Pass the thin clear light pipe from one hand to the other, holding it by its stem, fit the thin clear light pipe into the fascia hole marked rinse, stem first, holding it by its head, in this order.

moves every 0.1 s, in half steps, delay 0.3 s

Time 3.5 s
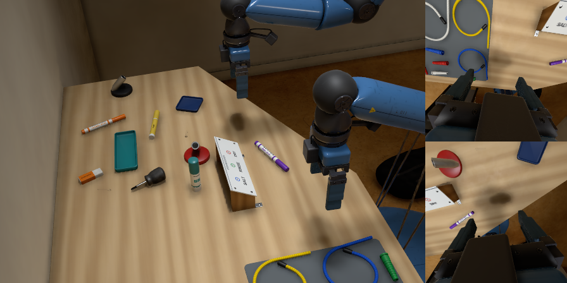C540 R506691536500600500487500599094e584643550 L545686430500600500487500599094e619651446

hold
R506500501
R518500500
R545500500
R580502500
R602502499
R613502498
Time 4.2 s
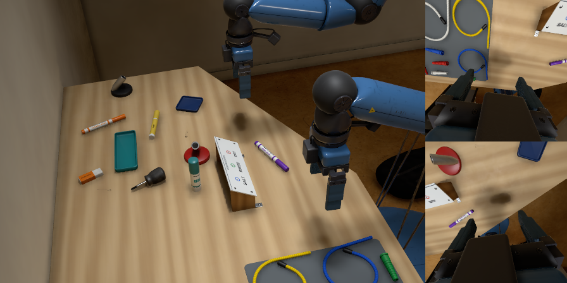C540 R509691536500600500487500599094e585644550 L544686430500600500487500599094e619651446

R617504499
R617504499
R613504500
R609504499
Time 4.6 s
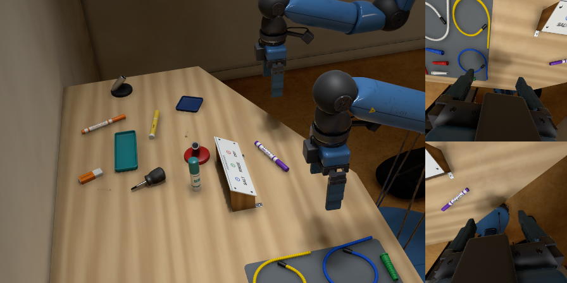C540 R531692536499600500487500599094e605651553 L545686430500600500487500599094e619651446

R586504500
R551502500
R525500500
hold
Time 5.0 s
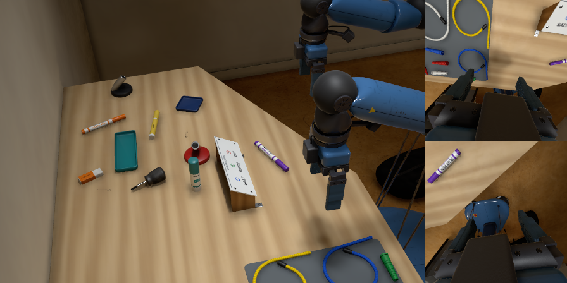C540 R556692536499600500487500599094e628654558 L545686430500600500487500599094e619651446

hold
hold
hold
B502499503
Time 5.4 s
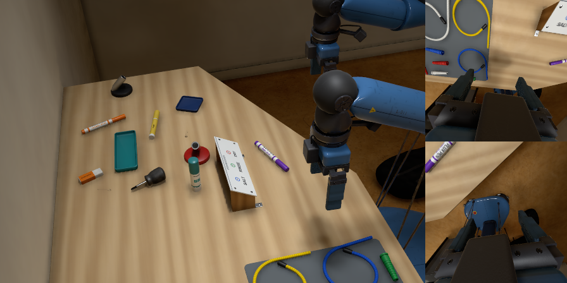C540 R561692536500600500487500599094e635653560 L545686430500600500487500599094e619651446

B506496510
B512491519
B518487527
B524483535
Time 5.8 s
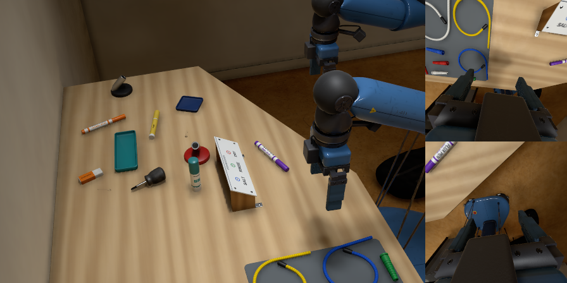C540 R560692536500600500486500599094e634653560 L545686430500600500486500599094e619651446

B529480543
B533478549
B535477553
B537476556
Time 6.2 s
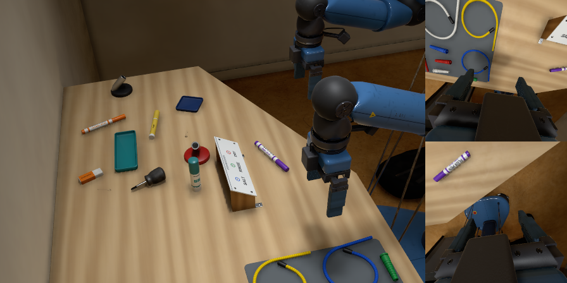C540 R548692532500600500477500597094e621653562 L543686425500600500477500597094e616651448

B538475557
B537475556
B536476554
B533478550
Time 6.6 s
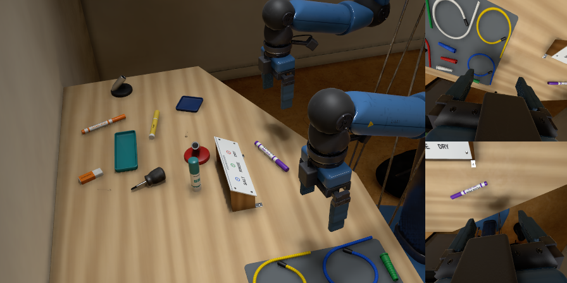C540 R527692522500600500461500592094e596653564 L540686415500600500461500592094e609651450

B530480545
B525483538
B520487531
B514491522
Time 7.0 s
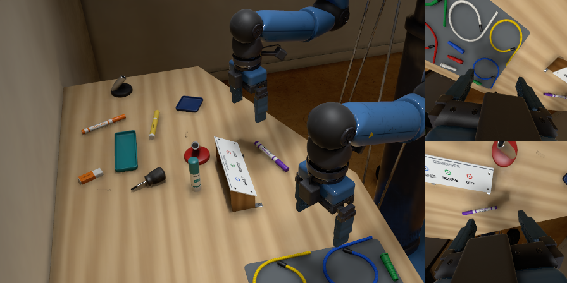C540 R509693509500600500447500585094e569653562 L539686406500600500447500585094e601651451

B508494512
hold
hold
hold
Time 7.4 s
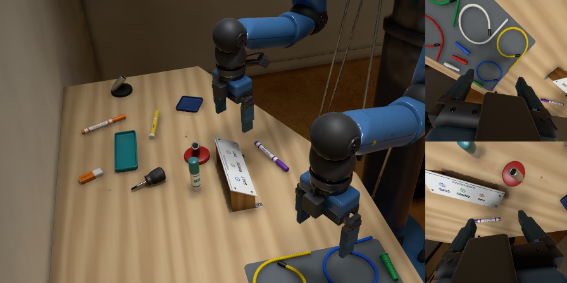C540 R501693501500600500440500580094e554653558 L539686401500600500440500580094e597651451

hold
hold
hold
R496500499 L499500502
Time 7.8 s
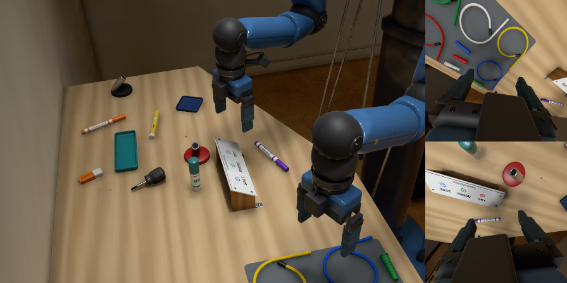C540 R501692501500600500440500580094e553653558 L540686401500600500440500580094e596651451

R494500499500502500460 L497498507500502502460
R485498497500506500460 L492498516503504505460
R471498492500508500460 L483500531506506509460
R451500485500512500500 L472500546507510513500
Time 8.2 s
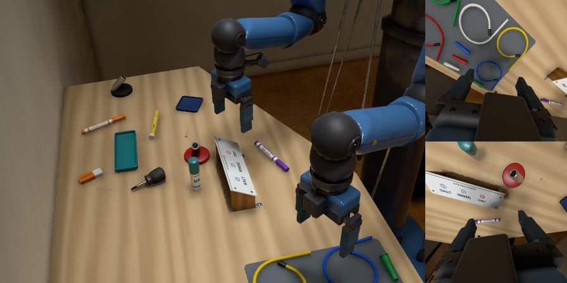C540 R500692500500600500440500580094e553653558 L539686401500600500440500580094e596651451

R434500481500518500500 L461500561510512516460
R421500478500522500460 L453500573513514520460
R414498475500524500460 L451498579513518522466
R412496475500524502470 L450488584514518523500
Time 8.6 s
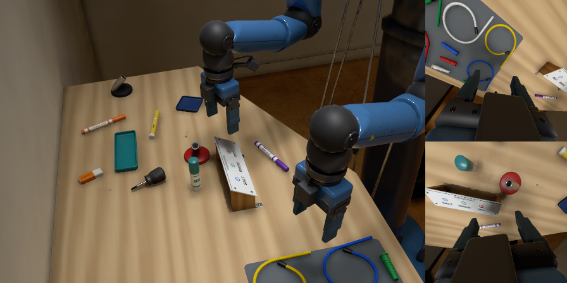C540 R492692498500600500447500585074e549654553 L534686409492600505445491583061e598652454

R410494476500524502500 L448478586516518523500
R410488474500524502500 L448460586516518525500
R410482474500524500500 L448442586516518525500
R410480474498524500500 L448430586516520523500
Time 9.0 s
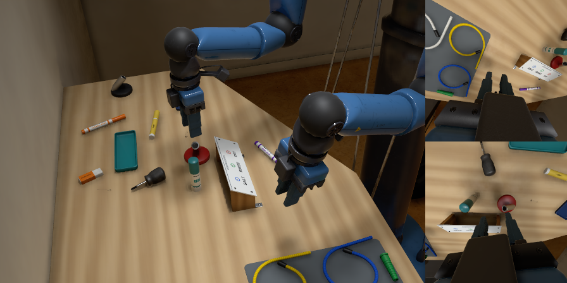C540 R473692493501600500463500593033e535653542 L523684427478596517459475588020e600653458

R410478474499524502500 L448424586514520523500
R410476476500524502500 L448422586516518525500
R410476476500524502500 L450420586516518525500
R412476474500524500500 L450418586516518525500
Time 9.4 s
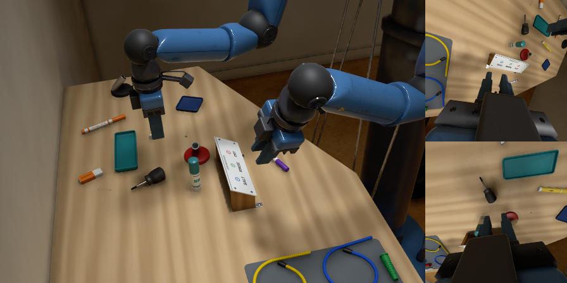C540 R452689487501600500481500598024e519647532 L512671446464588531478460589020e599653459

R412476474500524500500 L450418586516518523500
R418478476499522502500 L455418578513518522500
R427478478499520502500 L459420571513516520500
R443480483500516500500 L468430557510512516500
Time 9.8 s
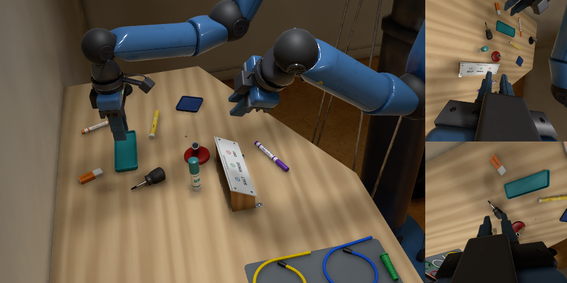C540 R432683481501600500500500600024e501636523 L501653466455576546498448585020e593651459

R458482489500512502500 L479442540507508513500
R476488493499508502500 L487460524506506509500
R488492494 L494478512
L499492504
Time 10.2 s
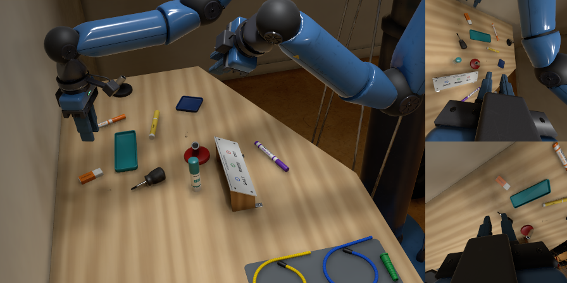C540 R417679477501600500514499599024e487621517 L492637480451566557514442580020e583649459

hold
R500500500
hold
hold
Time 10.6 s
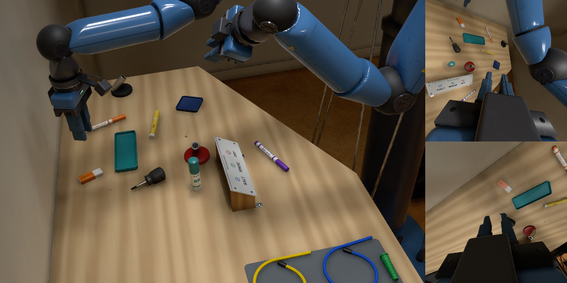C540 R414678476500600500517500599024e484617515 L491633482450564559518441579020e580648459

R500506500e500506500 L500506500e500508500
R502518500e500518500 L500518500e500520500
R502530500e500532500 L500530500e500532500
R500540500e500538500 L500540500e502540501
R500550500e498538500 L500550500e509544502
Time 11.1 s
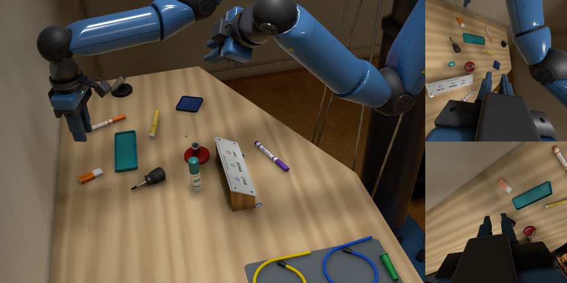C540 R414679476500600500517500599024e484618515 L491635482450563559518441579020e580648459

R500546500e500538500 L500546500e506542501
R500538500e500538500 L502538501e502540500
R500536502e500538500 L502536501e500540500
R500538502e500538500 L500538500e500540500
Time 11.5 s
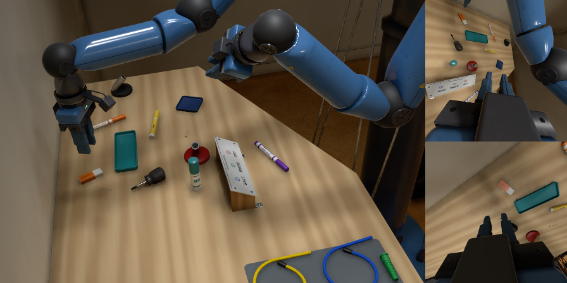C540 R414689476500600500517500599024e484625515 L491645482450564559517441579020e581656460

R500540500e500538498 L500540500e500540500
R500538500e500538498 L500538500e500540500
R500536500e500538500 L500538500e500540500
R500536500e500538500 L500536500e500538500
